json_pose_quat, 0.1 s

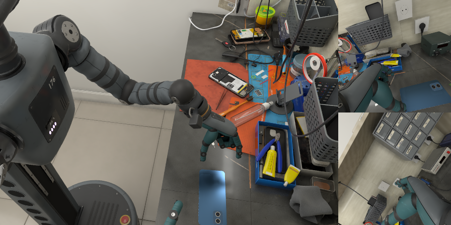R 457 -202 1024, 59 81 7, 81 -58 -9, 96, tips 15 -12 123, 21 106 124, 4 106 125, -13 107 122, -28 104 102. L 505 62 847, 9 -36 -93, -97 -23 0, 57, tips 15 3 125, 15 -96 126, 6 -44 74, -10 -40 66, -21 -39 60. Camera 423 -359 1533, -9 62 -78, 99 15 0
{"right": {"position": [0.457, -0.202, 1.024], "rotation": [0.360, -0.620, -0.283, -0.636], "gripper": 0.096, "thumb": [0.015, -0.012, 0.123], "index": [0.021, 0.106, 0.124], "middle": [0.004, 0.106, 0.125], "ring": [-0.013, 0.107, 0.122], "little": [-0.028, 0.104, 0.102]}, "left": {"position": [0.505, 0.062, 0.847], "rotation": [0.114, 0.771, -0.609, 0.147], "gripper": 0.057, "thumb": [0.015, 0.003, 0.125], "index": [0.015, -0.096, 0.126], "middle": [0.006, -0.044, 0.074], "ring": [-0.010, -0.040, 0.066], "little": [-0.021, -0.039, 0.060]}}

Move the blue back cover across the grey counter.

{"right": {"rotation": [0.360, -0.620, -0.284, -0.636]}, "left": {"position": [0.499, 0.012, 0.830], "rotation": [0.111, 0.741, -0.650, 0.127], "thumb": [0.015, 0.002, 0.125], "middle": [0.006, -0.044, 0.075], "little": [-0.021, -0.039, 0.059]}}
